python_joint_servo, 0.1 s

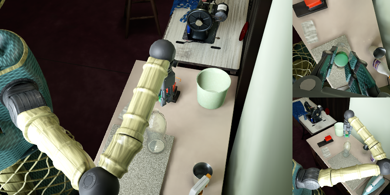R joints 166 78 37 118 112 103 -145, 525 -478 316, 1 0 -100, 3 -100 0, 31. Torso joints 479. Camera 21 -1206 1351, 33 56 -76, 84 -54 -4
arm.servo_j([2.896, 1.358, 0.650, 2.068, 1.946, 1.802, -2.531])
arm.gripper.move(0.031)
torso.move(0.479)

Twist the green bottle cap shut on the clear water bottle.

arm.servo_j([2.825, 1.416, 0.767, 2.092, 1.934, 1.878, -2.648])
arm.gripper.move(0.021)
torso.move(0.478)
